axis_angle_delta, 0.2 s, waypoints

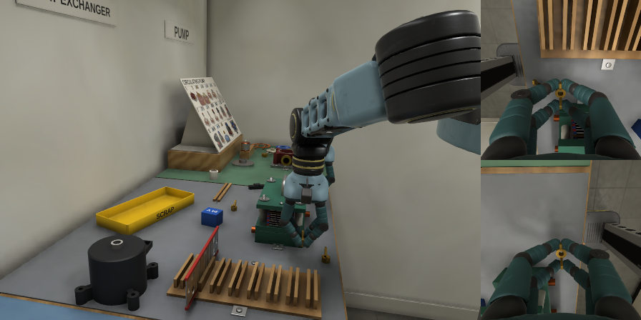R 371 -200 53, -1 0 -100, -100 2 1, 0, tips 19 -8 131, 19 7 131, -19 9 130, -19 -6 130. L 406 121 57, -1 0 -100, 100 -1 -1, 0, tips 18 6 131, 19 -8 131, -19 -8 130, -19 7 130. Base. Camera 420 773 374, 17 -95 -25, -98 -18 3

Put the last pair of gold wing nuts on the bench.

right position: -0.2 0.0 -3.0; rotation: 0.89 -0.46 -0.01 0.5; thumb: 0.0 0.9 -0.4; index: 0.0 -1.7 -0.9; middle: 0.0 -1.4 -0.7; ring: 0.0 1.5 -0.8
left position: -0.2 0.0 -3.4; rotation: -0.16 -0.98 -0.07 0.3; thumb: 0.0 -0.9 -0.4; index: 0.0 1.5 -0.7; middle: 0.0 1.4 -0.7; ring: 0.0 -1.4 -0.7
base: 0.0 0.0 0.0
